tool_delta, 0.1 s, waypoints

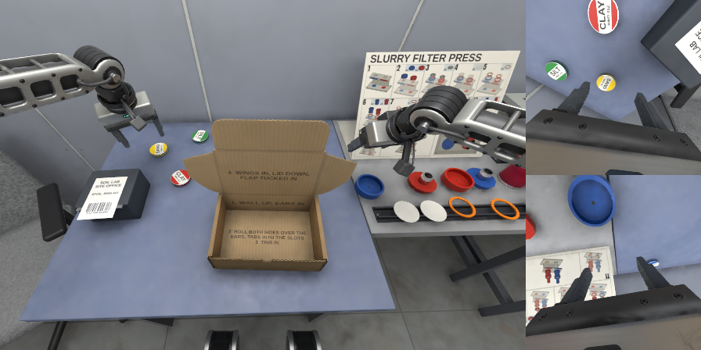R 271 403 412, -7 86 50, -99 0 -14, 80. L -321 406 449, -9 98 19, -88 1 -47, 80. Base. Head 0 52. Camera 517, 0 79 62, 100 0 0

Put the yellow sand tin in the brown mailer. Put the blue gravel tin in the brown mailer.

R500500500501500501500 L500500500500500501500 B503500500 E499499
